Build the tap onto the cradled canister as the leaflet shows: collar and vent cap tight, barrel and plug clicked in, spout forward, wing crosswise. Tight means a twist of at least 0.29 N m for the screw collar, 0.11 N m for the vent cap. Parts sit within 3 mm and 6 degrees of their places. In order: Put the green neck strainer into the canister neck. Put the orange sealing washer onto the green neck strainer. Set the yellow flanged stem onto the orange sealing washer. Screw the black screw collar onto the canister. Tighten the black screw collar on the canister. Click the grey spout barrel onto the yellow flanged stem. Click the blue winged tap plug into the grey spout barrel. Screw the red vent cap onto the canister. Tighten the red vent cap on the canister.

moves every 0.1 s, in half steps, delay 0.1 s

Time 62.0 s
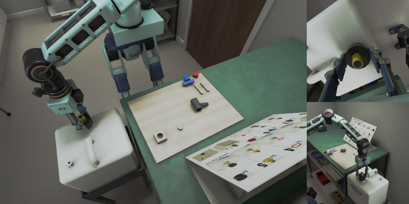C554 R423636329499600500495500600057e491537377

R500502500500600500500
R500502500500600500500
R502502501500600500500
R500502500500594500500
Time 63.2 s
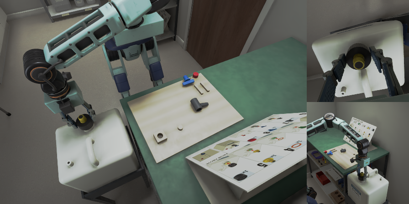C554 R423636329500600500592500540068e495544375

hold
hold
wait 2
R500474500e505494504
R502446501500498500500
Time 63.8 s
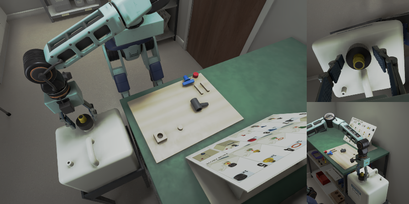C554 R423636329500600500592500539076e495544375

R504426500502488501500
R508426502504476502480
R531442506504462500500
R557464509505452498500
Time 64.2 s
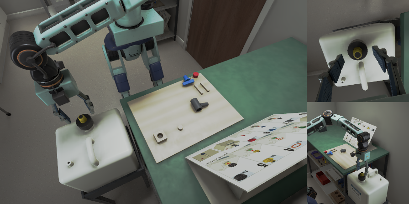C554 R424622329499600501588500547076e496538378

R584478513507444499500
R596486516509438500500
R602490517508432497500e558482545
R601494516508432497500
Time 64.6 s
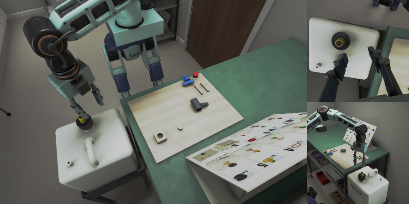C554 R441616331498600505561497579056e506531387

R596494516509432495500
R596496516511430494500
R594498516510430493500
R596500516510430493500
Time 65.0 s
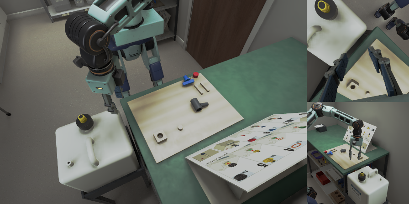C554 R463615335497599511512490599056e516527397

R594500516511432492500
R593500515511432492500
R594502516510430489500
R594502516510430487500
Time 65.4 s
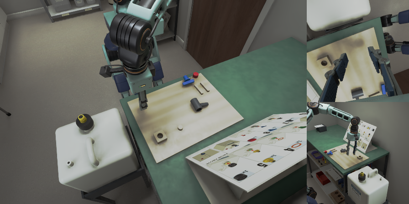C554 R483615338495599516459483590056e522524405

R593504515512430488500
R591508514512432488500
R593514517511432485500
R594520516511432485500
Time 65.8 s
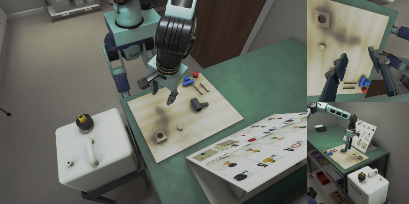C554 R504616341493597522418482554056e524522409

R591528514511432485500
R593536515512432484500
R585538516512438484500
R576540516510444483500
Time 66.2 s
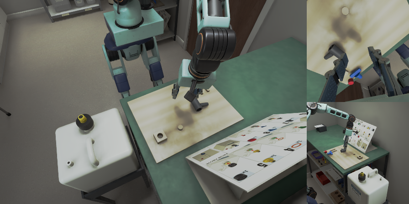C554 R525622345491596526401490504056e527526409

R554538512508460488500
R532532511504476491500
R514520507503490495500
hold
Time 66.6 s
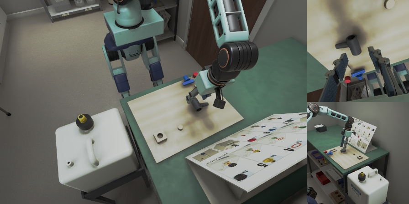C554 R537630347490595530404499471056e529532407

R500500500498500499500
hold
R502498501500500500500
hold
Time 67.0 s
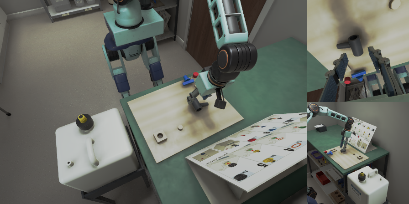C554 R538631348491595529405500469056e530532408

hold
R498518504
R498536510500502500500
R497542512
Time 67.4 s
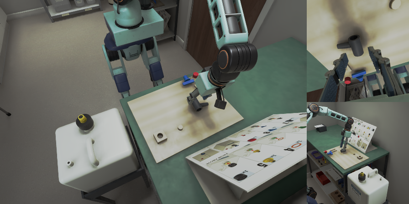C554 R538632348491595529405500470056e530532407

R498536510
R497522505
hold
hold
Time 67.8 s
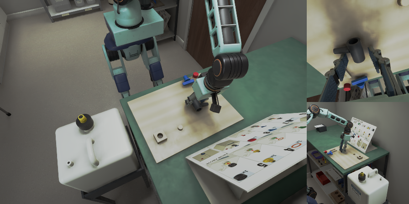C554 R537640350491595530405500470056e531535407

hold
R500500500499500502460
R500500500499500502460
R500500500500500500460
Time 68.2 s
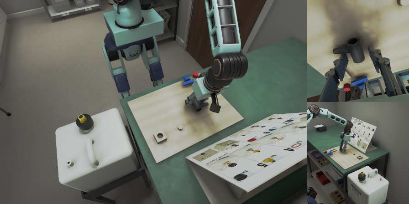C554 R537640350490595529405499470056e531535408

R500500500500500500460
R500500500500500500463
hold
hold
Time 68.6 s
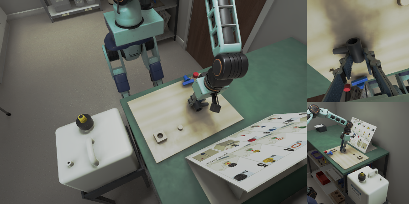C554 R537640350490595529405499470030e532535408

hold
R500478500
R500458500
R500450500
R500458500
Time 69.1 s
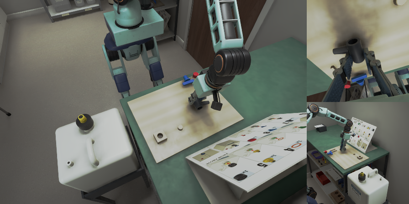C554 R537635350490595529404499470029e531532409

R500474500
hold
hold
hold
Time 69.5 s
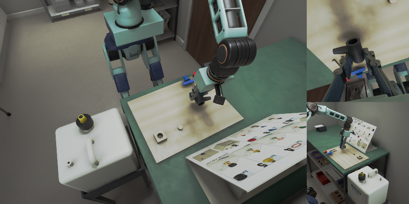C554 R537629350490595529405499470029e530529410

hold
B500497500
B500493500
B500490500
B500487500
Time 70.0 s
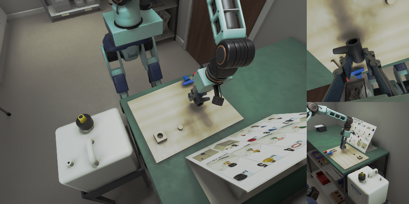C554 R535629349490595529405499470029e529529409

B500484500
B500481500
B500478500
B500475500
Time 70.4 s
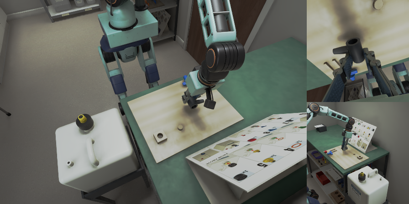C554 R528629346490595529405499470029e522529407

B500472500
B500470501
B500469501
B500467500
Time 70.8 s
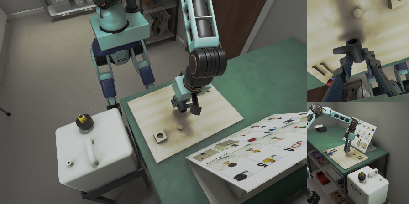C554 R517629342490595529405499470029e511529402

B500465500
B500463500
B500462500
B500462500
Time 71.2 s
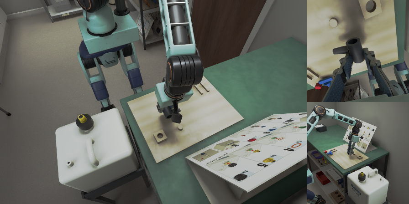C554 R503629335490595529405499470029e497529396

B500462500
B500461501
B500461501
B500462500
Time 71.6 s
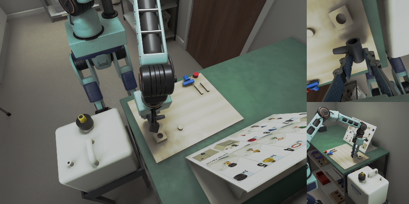C554 R487629329490595529405499470029e482529389

B500463500
B500464500
B500465500
B500467500
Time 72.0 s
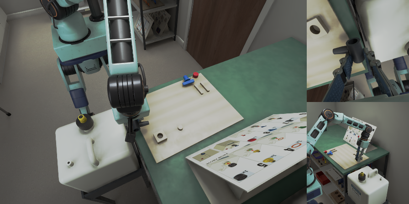C554 R472629322490595529405499470029e467529383

B500468500
B500471500
B500472501
B500475501
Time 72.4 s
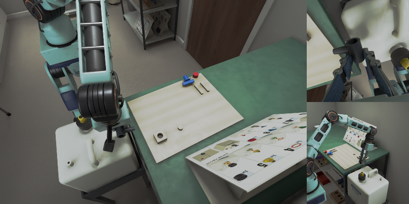C554 R460629317490595529405499470029e454529377

B500477500
B500481500
B500484500
B500487500
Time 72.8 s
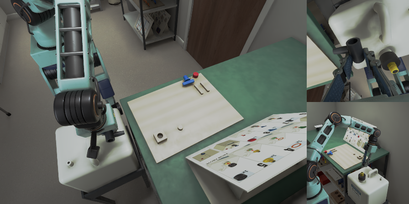C554 R451629313490595529405499470029e445529373

B500490500
B500493500
hold
hold
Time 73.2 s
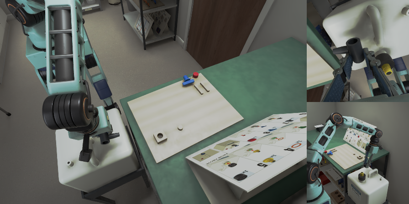C554 R448629312490595529405499470029e440529371

hold
hold
R500500500501498498500
R496496505502490490500
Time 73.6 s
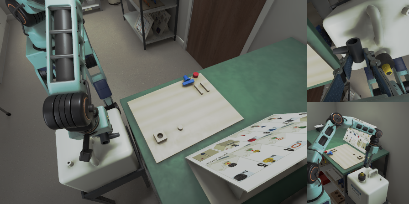C554 R448629312490595529405499470029e440529371

R489492508504480478500
R483488512506466459500
R479484517508454444500
R473482520506444435500
